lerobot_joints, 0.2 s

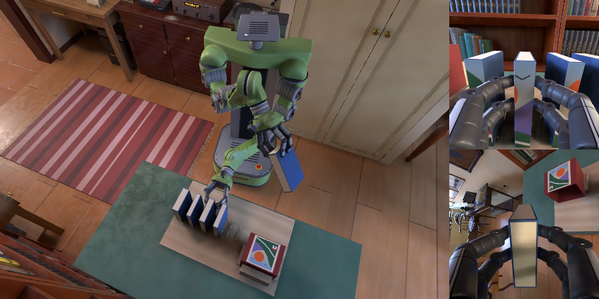R joints -32 78 54 17 148 122 -77, 602 181 434, 55 56 -63, -6 -72 -69, 27, tips 18 -21 146, 18 22 146, -18 22 146, -18 -21 146. L joints -27 -2 56 64 -26 -38 131, 720 -39 109, 99 -15 0, -15 -99 0, 19, tips 18 18 146, 18 -18 146, -18 -18 146, -18 18 146. Torso joints 425. Base. Camera 1097 122 1199, -51 -14 -85, -24 97 -1
{"right_j1.pos": -32.1, "right_j2.pos": 78.5, "right_j3.pos": 54.4, "right_j4.pos": 16.8, "right_j5.pos": 148.1, "right_j6.pos": 122.5, "right_j7.pos": -76.6, "right_grip.pos": 22, "right_thumb_x.pos": 18.4, "right_thumb_y.pos": -21.4, "right_thumb_z.pos": 146.0, "right_index_x.pos": 18.4, "right_index_y.pos": 21.7, "right_index_z.pos": 145.9, "right_middle_x.pos": -18.4, "right_middle_y.pos": 21.8, "right_middle_z.pos": 145.9, "right_ring_x.pos": -18.4, "right_ring_y.pos": -21.4, "right_ring_z.pos": 146.0, "left_j1.pos": -27.0, "left_j2.pos": -2.4, "left_j3.pos": 55.9, "left_j4.pos": 64.1, "left_j5.pos": -25.7, "left_j6.pos": -37.9, "left_j7.pos": 130.8, "left_grip.pos": 15, "left_thumb_x.pos": 18.4, "left_thumb_y.pos": 17.6, "left_thumb_z.pos": 145.8, "left_index_x.pos": 18.4, "left_index_y.pos": -17.7, "left_index_z.pos": 145.9, "left_middle_x.pos": -18.4, "left_middle_y.pos": -17.7, "left_middle_z.pos": 145.9, "left_ring_x.pos": -18.4, "left_ring_y.pos": 17.6, "left_ring_z.pos": 145.8, "t1.pos": 424.5, "forward.pos": 0.0, "left.pos": 0.0, "turn_left.pos": 0.0}

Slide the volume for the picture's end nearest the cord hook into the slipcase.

{"right_j1.pos": -32.1, "right_j2.pos": 78.2, "right_j3.pos": 54.8, "right_j4.pos": 17.0, "right_j5.pos": 148.2, "right_j6.pos": 122.5, "right_j7.pos": -76.6, "right_grip.pos": 10, "right_thumb_x.pos": 18.4, "right_thumb_y.pos": 6.7, "right_thumb_z.pos": 132.6, "right_index_x.pos": 18.4, "right_index_y.pos": -18.0, "right_index_z.pos": 123.2, "right_middle_x.pos": -18.4, "right_middle_y.pos": -17.3, "right_middle_z.pos": 124.8, "right_ring_x.pos": -18.4, "right_ring_y.pos": 16.9, "right_ring_z.pos": 125.0, "left_j1.pos": -27.5, "left_j2.pos": -5.0, "left_j3.pos": 58.1, "left_j4.pos": 66.5, "left_j5.pos": -24.4, "left_j6.pos": -40.0, "left_j7.pos": 130.2, "left_grip.pos": 4, "left_thumb_x.pos": 18.4, "left_thumb_y.pos": -10.3, "left_thumb_z.pos": 131.5, "left_index_x.pos": 18.4, "left_index_y.pos": 19.8, "left_index_z.pos": 123.5, "left_middle_x.pos": -18.4, "left_middle_y.pos": 20.3, "left_middle_z.pos": 123.9, "left_ring_x.pos": -18.4, "left_ring_y.pos": -20.4, "left_ring_z.pos": 123.4, "t1.pos": 424.7, "forward.pos": 0.0, "left.pos": 0.1, "turn_left.pos": 0.0}
